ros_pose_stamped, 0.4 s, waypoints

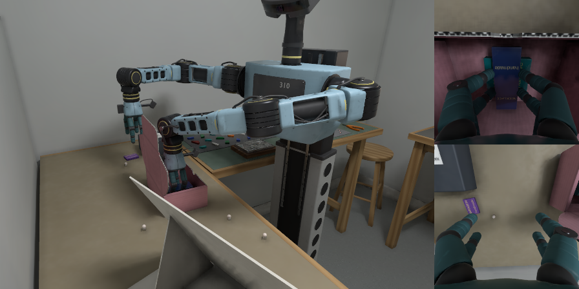R 398 -447 150, 0 0 -100, 26 97 0, 93, tips 19 -55 131, 19 54 131, -19 55 131, -19 -54 131. L 398 -181 32, 0 0 -100, 26 97 0, 34, tips 18 25 130, 19 -26 130, -19 -25 130, -19 25 130. Base. Camera 855 528 521, -63 -69 -37, -74 67 1
right_pose: {position: {x: 0.3978, y: -0.4468, z: 0.1495}, orientation: {x: 0.131, y: 0.991, z: 0.000, w: 0.002}}
right_gripper: {position: 0.0930}
right_thumb: {thumb_x: 0.0187, thumb_y: -0.0547, thumb_z: 0.1309}
right_index: {index_x: 0.0186, index_y: 0.0545, index_z: 0.1313}
right_middle: {middle_x: -0.0186, middle_y: 0.0548, middle_z: 0.1313}
right_ring: {ring_x: -0.0186, ring_y: -0.0543, ring_z: 0.1313}
left_pose: {position: {x: 0.3981, y: -0.1807, z: 0.0321}, orientation: {x: -0.131, y: -0.991, z: -0.001, w: 0.001}}
left_gripper: {position: 0.0343}
left_thumb: {thumb_x: 0.0182, thumb_y: 0.0249, thumb_z: 0.1304}
left_index: {index_x: 0.0186, index_y: -0.0257, index_z: 0.1302}
left_middle: {middle_x: -0.0186, middle_y: -0.0254, middle_z: 0.1301}
left_ring: {ring_x: -0.0186, ring_y: 0.0249, ring_z: 0.1303}
base: {forward: 0.0000, left: 0.0000, turn_left: 0.000}

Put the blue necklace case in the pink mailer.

right_pose: {position: {x: 0.3980, y: -0.4465, z: 0.1499}, orientation: {x: 0.131, y: 0.991, z: -0.001, w: 0.002}}
right_gripper: {position: 0.0929}
right_thumb: {thumb_x: 0.0187, thumb_y: -0.0546, thumb_z: 0.1309}
right_ring: {ring_x: -0.0186, ring_y: -0.0546, ring_z: 0.1313}
left_pose: {position: {x: 0.3981, y: -0.1808, z: 0.0320}, orientation: {x: -0.131, y: -0.991, z: 0.000, w: 0.000}}
left_gripper: {position: 0.0364}
left_thumb: {thumb_x: 0.0182, thumb_y: 0.0272, thumb_z: 0.1305}
left_index: {index_x: 0.0186, index_y: -0.0280, index_z: 0.1302}
left_middle: {middle_x: -0.0186, middle_y: -0.0277, middle_z: 0.1301}
left_ring: {ring_x: -0.0186, ring_y: 0.0273, ring_z: 0.1303}
